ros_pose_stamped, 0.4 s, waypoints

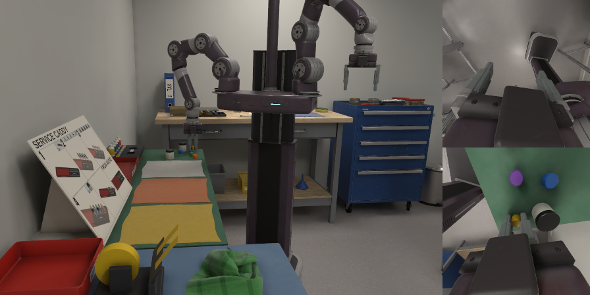R 33 -376 20, 0 0 -100, 47 -89 0, 20. L 201 403 355, 0 1 -100, -1 -100 -1, 94. Base. Camera 1664 392 431, -91 -34 -22, -35 94 1
right_pose: {position: {x: 0.0326, y: -0.3762, z: 0.0197}, orientation: {x: -0.971, y: -0.240, z: -0.002, w: 0.002}}
right_gripper: {position: 0.0201}
left_pose: {position: {x: 0.2006, y: 0.4028, z: 0.3549}, orientation: {x: -1.000, y: 0.004, z: 0.001, w: 0.004}}
left_gripper: {position: 0.0940}
base: {forward: 0.0000, left: 0.0000, turn_left: 0.000}

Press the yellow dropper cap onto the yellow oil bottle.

right_pose: {position: {x: 0.0368, y: -0.3791, z: 0.0739}, orientation: {x: -0.971, y: -0.240, z: -0.002, w: 0.002}}
right_gripper: {position: 0.0001}
left_pose: {position: {x: 0.2006, y: 0.4029, z: 0.3550}, orientation: {x: -1.000, y: 0.004, z: 0.001, w: 0.004}}
base: {forward: 0.0000, left: -0.0001, turn_left: 0.000}
